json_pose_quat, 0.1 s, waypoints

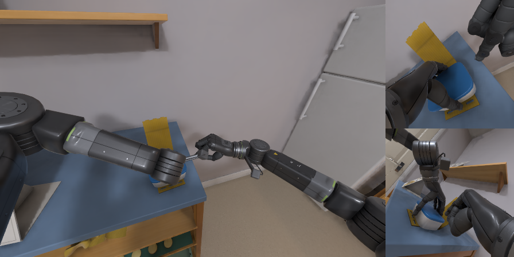R 506 32 951, 0 83 -56, 0 56 83, 0, tips 21 44 80, 18 47 124, 6 44 74, -10 40 67, -22 39 60. L 480 134 893, 15 7 -99, -88 -44 -16, 96, tips 16 7 124, 21 -107 124, 4 -101 125, -13 -103 121, -27 -95 107. Base. Head 5 28. Camera 141 8 1325, 82 8 -57, 9 -100 -1
{"right": {"position": [0.506, 0.032, 0.951], "rotation": [0.001, 0.003, 0.884, 0.468], "gripper": 0.000, "thumb": [0.021, 0.044, 0.080], "index": [0.018, 0.047, 0.124], "middle": [0.006, 0.044, 0.074], "ring": [-0.010, 0.040, 0.067], "little": [-0.022, 0.039, 0.060]}, "left": {"position": [0.480, 0.134, 0.893], "rotation": [0.070, -0.848, 0.523, -0.044], "gripper": 0.096, "thumb": [0.016, 0.007, 0.124], "index": [0.021, -0.107, 0.124], "middle": [0.004, -0.101, 0.125], "ring": [-0.013, -0.103, 0.121], "little": [-0.027, -0.095, 0.107]}, "base": [0.000, 0.000, 0.000], "head": [0.090, 0.490]}

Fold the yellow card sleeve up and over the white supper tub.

{"right": {"position": [0.506, 0.033, 0.951], "rotation": [0.000, 0.003, 0.884, 0.468], "index": [0.018, 0.047, 0.125], "little": [-0.022, 0.038, 0.061]}, "left": {"position": [0.480, 0.134, 0.891], "rotation": [0.066, -0.851, 0.519, -0.044], "gripper": 0.086, "thumb": [0.017, 0.007, 0.124], "index": [0.021, -0.108, 0.124], "middle": [0.004, -0.102, 0.125], "ring": [-0.013, -0.104, 0.121], "little": [-0.027, -0.096, 0.106]}, "head": [0.103, 0.495]}
